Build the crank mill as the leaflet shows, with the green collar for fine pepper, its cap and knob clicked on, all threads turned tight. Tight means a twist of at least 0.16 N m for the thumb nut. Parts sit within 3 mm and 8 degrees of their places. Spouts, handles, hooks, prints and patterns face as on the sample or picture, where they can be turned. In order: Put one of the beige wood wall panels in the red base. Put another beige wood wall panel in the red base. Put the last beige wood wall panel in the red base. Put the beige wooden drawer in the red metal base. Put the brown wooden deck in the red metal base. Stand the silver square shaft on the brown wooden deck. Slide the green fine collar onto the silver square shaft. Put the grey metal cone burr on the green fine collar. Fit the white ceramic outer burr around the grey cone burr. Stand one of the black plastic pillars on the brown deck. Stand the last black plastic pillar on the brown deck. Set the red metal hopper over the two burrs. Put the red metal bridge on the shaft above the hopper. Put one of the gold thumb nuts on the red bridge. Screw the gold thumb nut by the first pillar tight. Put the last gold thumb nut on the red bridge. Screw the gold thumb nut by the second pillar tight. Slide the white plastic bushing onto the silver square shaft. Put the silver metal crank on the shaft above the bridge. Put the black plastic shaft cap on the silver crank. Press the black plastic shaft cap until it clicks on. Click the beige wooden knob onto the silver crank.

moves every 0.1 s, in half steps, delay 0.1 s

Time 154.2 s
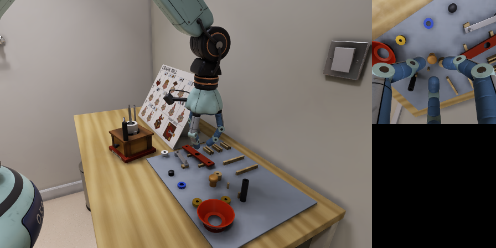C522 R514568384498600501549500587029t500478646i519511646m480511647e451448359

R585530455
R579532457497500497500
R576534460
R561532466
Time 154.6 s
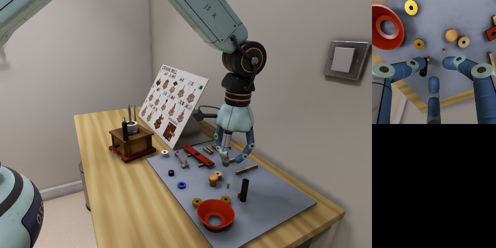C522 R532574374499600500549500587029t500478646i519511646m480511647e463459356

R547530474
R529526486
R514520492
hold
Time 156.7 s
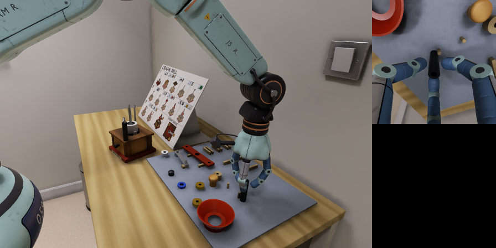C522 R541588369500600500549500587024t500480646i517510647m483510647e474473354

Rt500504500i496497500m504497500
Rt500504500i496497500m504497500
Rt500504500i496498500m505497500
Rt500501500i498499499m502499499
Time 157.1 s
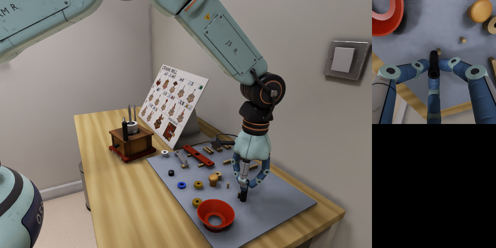C522 R541588369500600500549500587014t500485646i513508647m487507647e474473354

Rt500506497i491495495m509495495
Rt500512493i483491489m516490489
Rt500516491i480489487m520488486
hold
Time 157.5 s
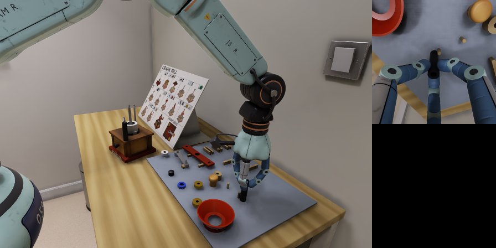C522 R541589369500600500549500587011t500486646i512507646m489507647e474473354

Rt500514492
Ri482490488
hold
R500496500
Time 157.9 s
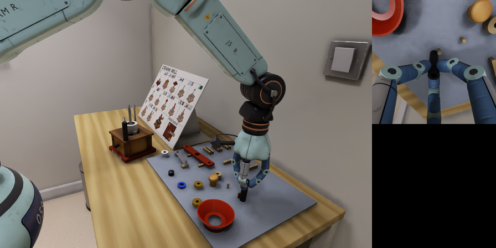C522 R541588369500600500549500587010t500487645i511506646m489507646e474473354

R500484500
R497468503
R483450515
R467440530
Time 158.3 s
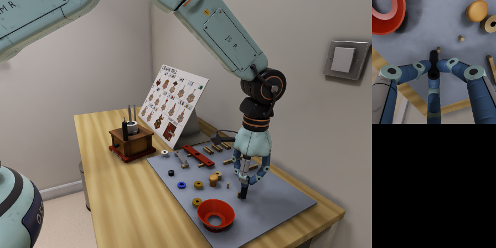C522 R541585369500600500549500587010t500487645i511506646m489506646e473471354

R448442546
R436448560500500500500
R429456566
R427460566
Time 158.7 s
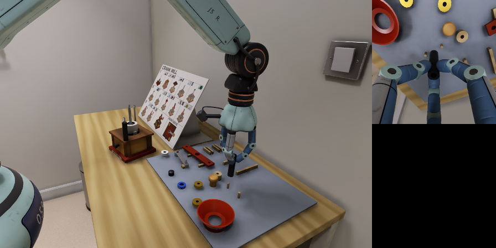C522 R531573378501600500549500587010t500487645i511506646m489506646e463459357

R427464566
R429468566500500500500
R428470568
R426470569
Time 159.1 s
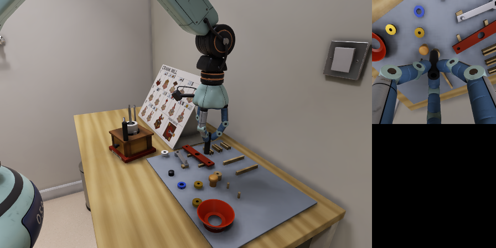C522 R515565393501600500549500587010t500487645i511506646m489506646e452450363

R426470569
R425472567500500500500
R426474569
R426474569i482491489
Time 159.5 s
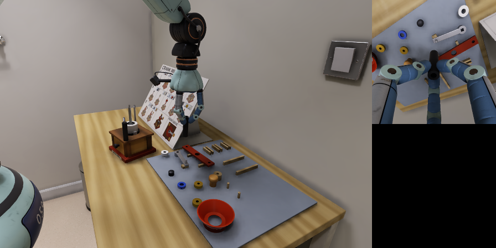C522 R499558408502600500549499587010t500487645i511506646m489506646e441444367

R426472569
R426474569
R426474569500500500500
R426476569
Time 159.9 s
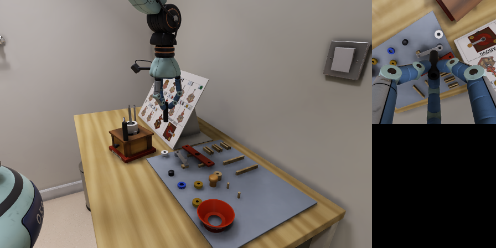C522 R483553423502600500549499587010t500487645i511506646m489506646e432441371

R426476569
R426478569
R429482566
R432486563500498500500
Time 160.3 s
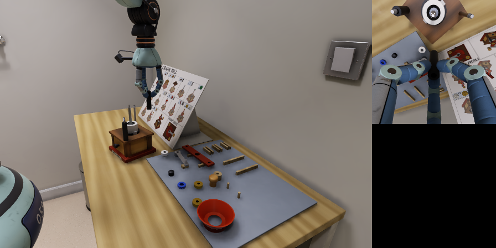C522 R467547438502600499549499587010t500487645i511506646m489506646e425440375

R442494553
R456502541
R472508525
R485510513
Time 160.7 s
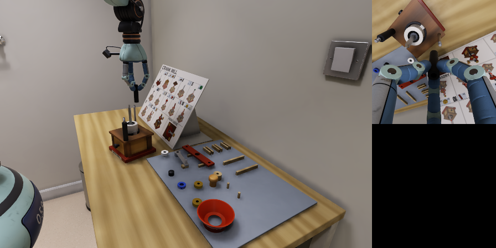C522 R454546450503600499548499588010t500487645i511506646m489506646e421441381

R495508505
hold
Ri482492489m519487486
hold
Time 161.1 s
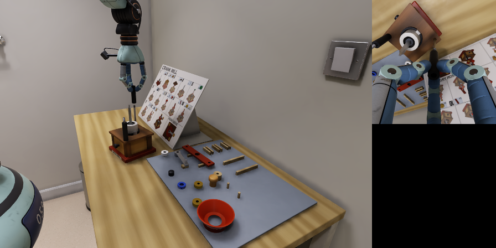C522 R452548452502600499548499588010t500487645i511506646m489506646e420442382

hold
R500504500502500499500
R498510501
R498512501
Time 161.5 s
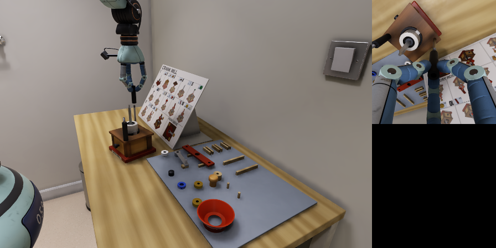C522 R452548452502600500548499588010t500487645i511507646m489506646e420442382

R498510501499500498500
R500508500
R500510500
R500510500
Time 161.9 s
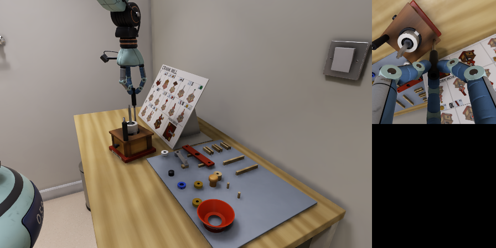C522 R452550452503600500548498588010t500487645i511507646m489506646e420443383

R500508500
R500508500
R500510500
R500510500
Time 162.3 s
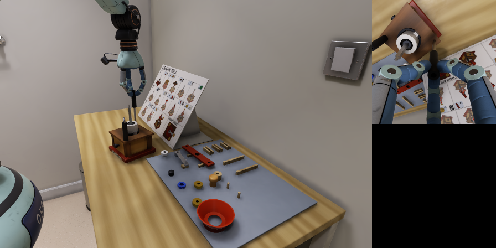C522 R452552452503600500548498588010t500487645i511507646m489506646e421443384

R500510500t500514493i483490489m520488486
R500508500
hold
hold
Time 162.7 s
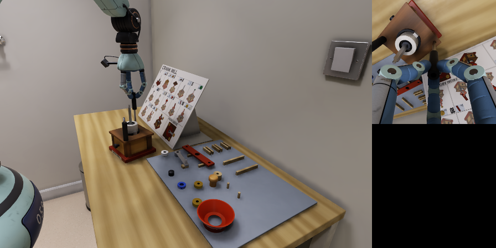C522 R452554452503600500548498588010t500487646i511506646m489506646e421444385

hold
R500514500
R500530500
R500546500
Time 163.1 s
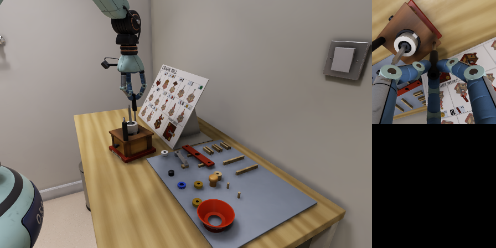C522 R452556452503600500548498588010t500486646i511506646m489506646e421444385

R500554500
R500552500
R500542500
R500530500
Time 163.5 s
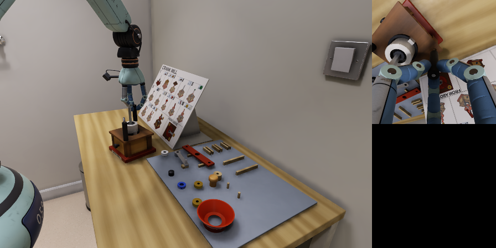C522 R452567452503600500548498588010t500486646i511506646m489506646e423448389

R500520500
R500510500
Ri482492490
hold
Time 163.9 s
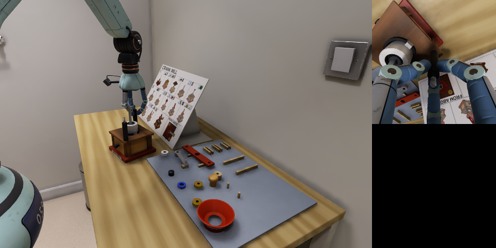C522 R452571452503600500548498588010t500486646i511506646m489506646e424451391

hold
Rt500507496i491495495m510493494
Rt500499500i500499500m501500500
Rt500498500i502501500m498501500
R500500500t500496500i503502500m497502500
Rt500493500i506504500m493504500
